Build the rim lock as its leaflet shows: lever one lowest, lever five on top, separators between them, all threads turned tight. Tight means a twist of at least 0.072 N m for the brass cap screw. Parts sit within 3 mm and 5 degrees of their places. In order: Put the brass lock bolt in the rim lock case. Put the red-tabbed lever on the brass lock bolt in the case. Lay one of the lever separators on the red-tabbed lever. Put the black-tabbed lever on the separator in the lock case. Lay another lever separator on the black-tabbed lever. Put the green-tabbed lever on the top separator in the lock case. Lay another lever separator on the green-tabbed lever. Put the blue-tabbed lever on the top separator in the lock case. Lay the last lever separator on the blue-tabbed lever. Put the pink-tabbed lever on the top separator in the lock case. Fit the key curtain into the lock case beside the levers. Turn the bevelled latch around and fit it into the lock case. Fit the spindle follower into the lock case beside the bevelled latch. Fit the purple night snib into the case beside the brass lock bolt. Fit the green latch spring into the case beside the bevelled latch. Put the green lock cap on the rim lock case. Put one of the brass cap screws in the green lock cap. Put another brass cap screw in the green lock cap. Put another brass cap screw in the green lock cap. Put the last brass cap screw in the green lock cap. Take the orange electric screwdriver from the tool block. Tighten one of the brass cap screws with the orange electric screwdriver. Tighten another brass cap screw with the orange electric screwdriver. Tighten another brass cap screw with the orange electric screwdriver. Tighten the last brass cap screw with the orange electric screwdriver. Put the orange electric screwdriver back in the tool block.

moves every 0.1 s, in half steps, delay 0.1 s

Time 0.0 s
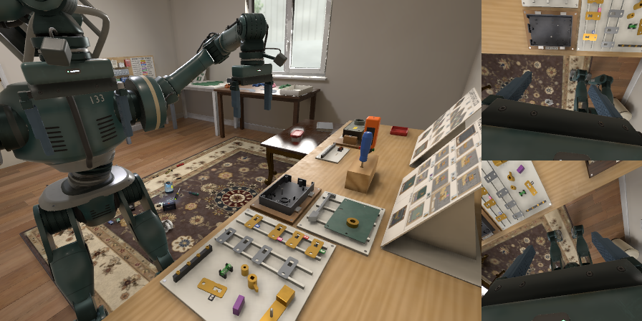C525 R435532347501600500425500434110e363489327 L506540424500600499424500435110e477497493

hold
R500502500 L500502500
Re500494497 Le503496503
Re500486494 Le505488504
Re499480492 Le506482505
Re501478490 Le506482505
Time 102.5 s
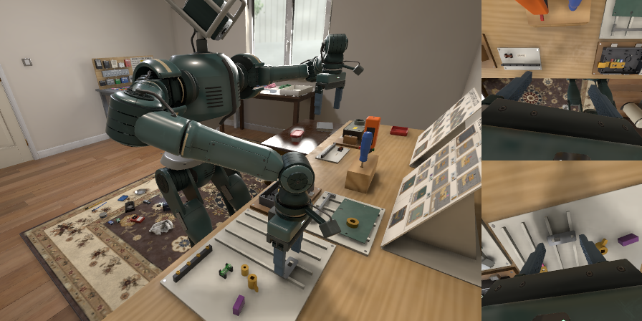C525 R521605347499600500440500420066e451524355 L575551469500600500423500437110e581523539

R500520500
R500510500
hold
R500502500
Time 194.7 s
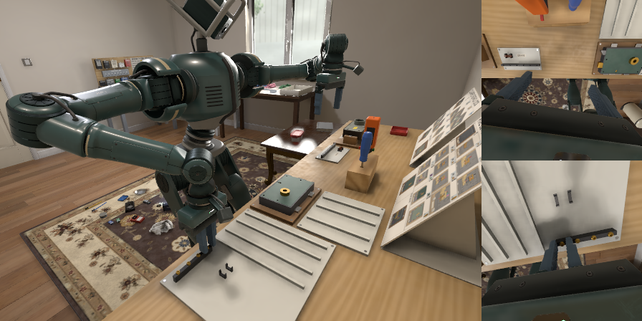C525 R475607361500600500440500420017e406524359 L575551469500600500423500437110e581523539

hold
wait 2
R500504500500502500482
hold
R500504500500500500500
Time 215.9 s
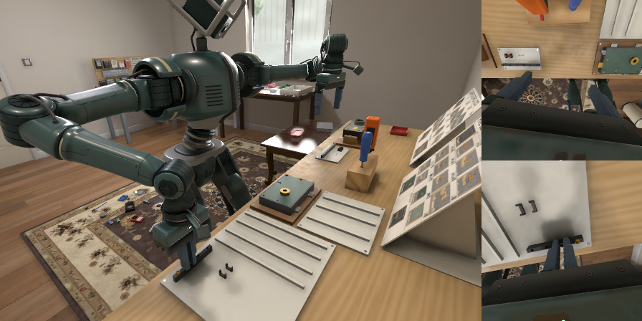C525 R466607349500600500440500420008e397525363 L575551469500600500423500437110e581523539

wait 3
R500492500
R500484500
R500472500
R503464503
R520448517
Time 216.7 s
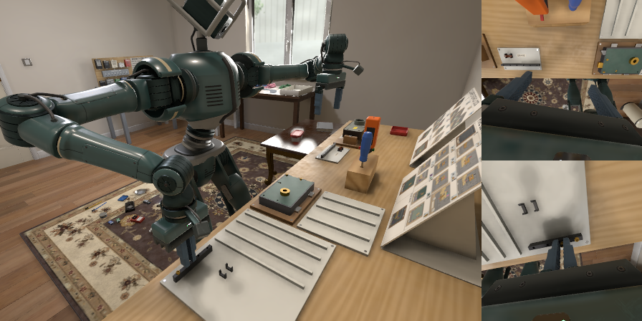C525 R466604349500600500440500420008e396525364 L575551469500600500423500437110e581523539

R538440536
R556456554
R567480563
R571496567
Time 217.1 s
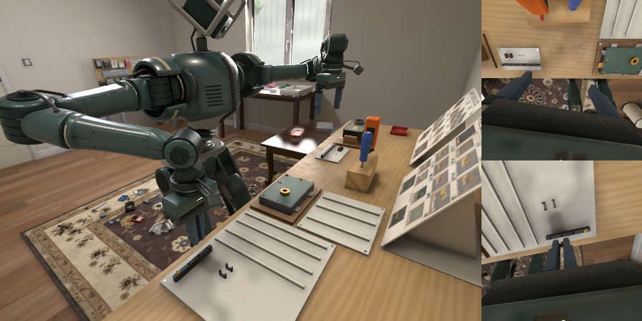C525 R473593355500600500439500420008e400524362 L575551469500600500423500437110e581523539

R573500569e582494470
R573500569e588492476
R571500567e594490481
R571500567
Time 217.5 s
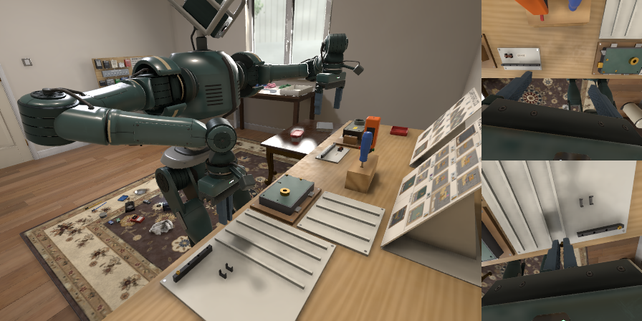C525 R489593370500600500439500420008e416523355 L575551469500600500423500437110e581522539

R571500567
R573500569
R573500569
R571500567502500501500
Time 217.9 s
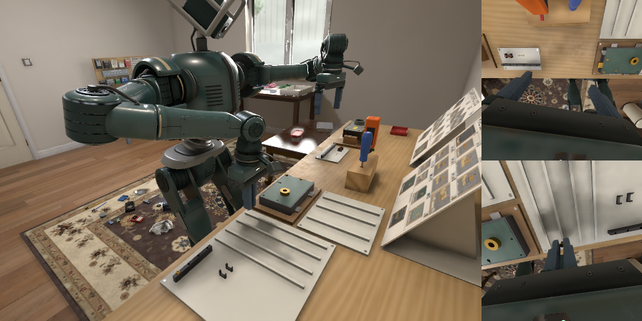C525 R504593384500600500439500420008e437522353 L575551469500600500423500437110e581523539

R570502566
R561508558
R549516548e566504518
R533516532
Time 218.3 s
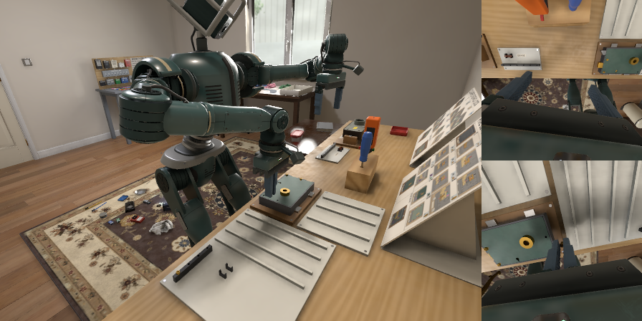C525 R518593398499600501439500420008e458523357 L575551469500600500423500437110e581523539

R521514518
R512510511
R506506505
hold
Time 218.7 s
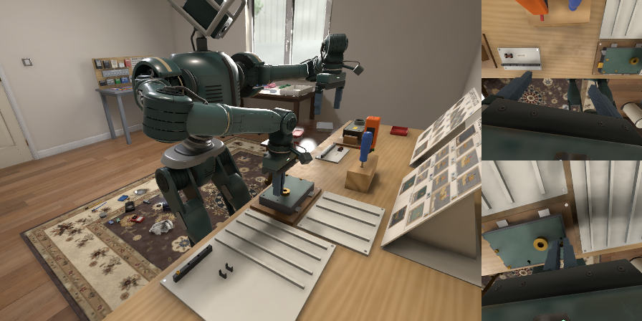C525 R524596403499600501439500420008e465524359 L575551469500600500423500437110e581523539

hold
R500500500
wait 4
R500502500
R500508500498500499500
R500512500
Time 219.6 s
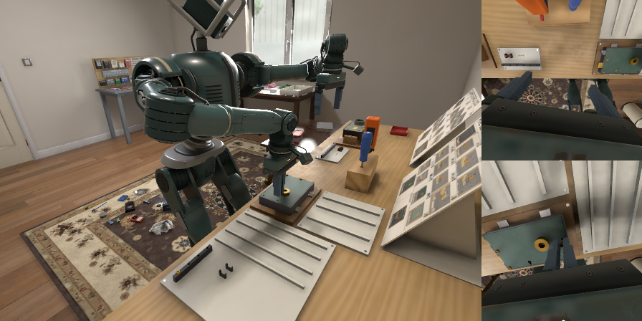C525 R524597403500600501439501420008e465525359 L575551469500600500423500437110e581523539

R500512500
R501510498
R500510500
R500512500
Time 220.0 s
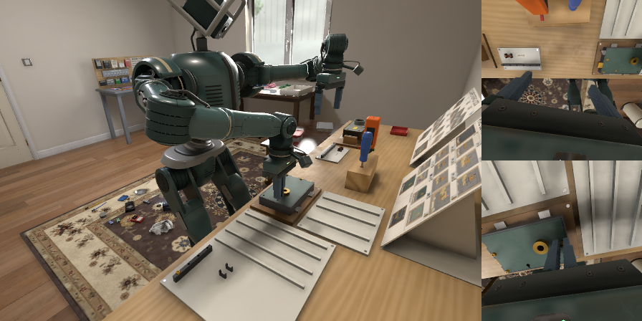C525 R524599403500600500439500420008e466526359 L575551469500600500423500437110e581523539

R500512500
R500510500
hold
hold
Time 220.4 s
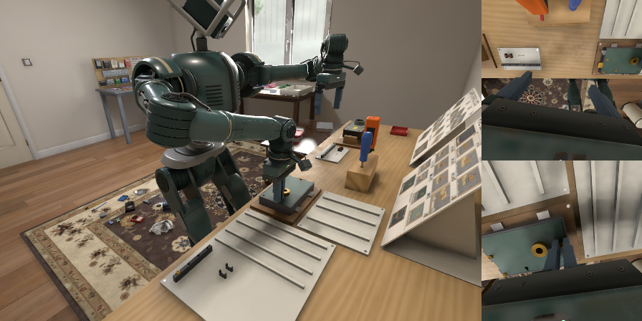C525 R524602403500600500439500420008e466527360 L575551469500600500423500437110e581523539

hold
R500498500500500500510
R500498500500500500506
hold
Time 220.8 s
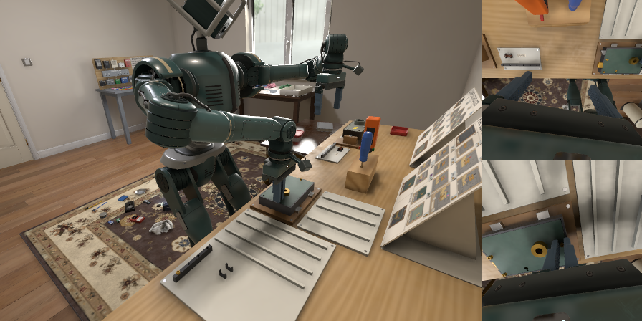C525 R524602403500600500439500420015e466527360 L575551469500600500423500437110e581523539

R500500500
R500494500
R500480500
R485468484
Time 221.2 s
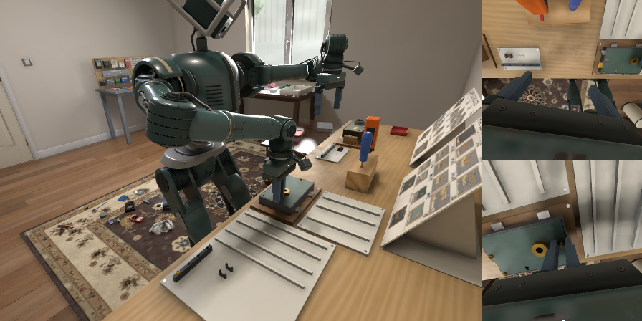C525 R524601403500600500439500420014e466527360 L575551469500600500423500437110e581523539

R456468456
R433478434
R424490429
R424498429500500500504
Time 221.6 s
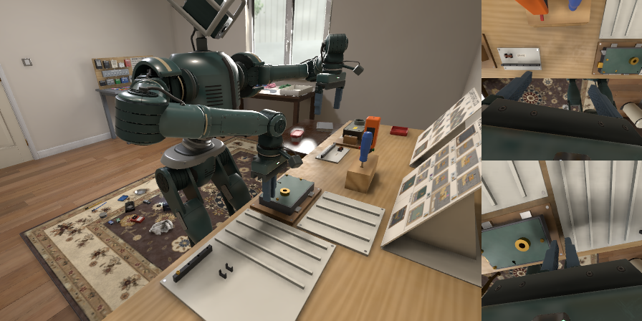C525 R514595393500600500439500420014e454524356 L575551469500600500423500437110e581523539

R424500426
R424500426e394496497
R424500426e395496504
R426502427e400498511
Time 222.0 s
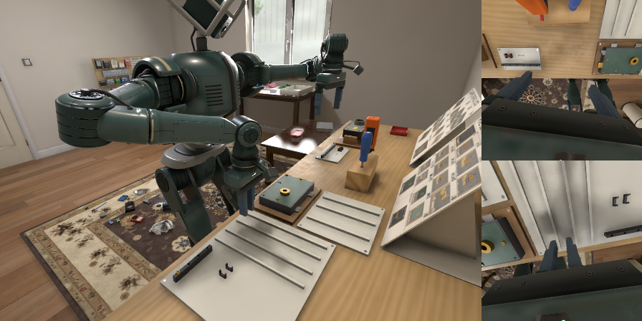C525 R498595378500600500439501420018e431523353 L575551469500600500423500437110e581523539

R424502426e402502518
R424500426e408502523
R424500426e415504527
R424500426500500500500e421504530
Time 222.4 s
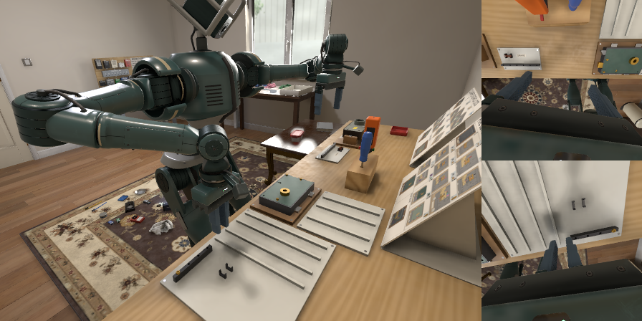C525 R482595362500600500439500420018e411523357 L575551469500600500423500437110e581523539

R424502426
R433508434
R445520447
R462524462
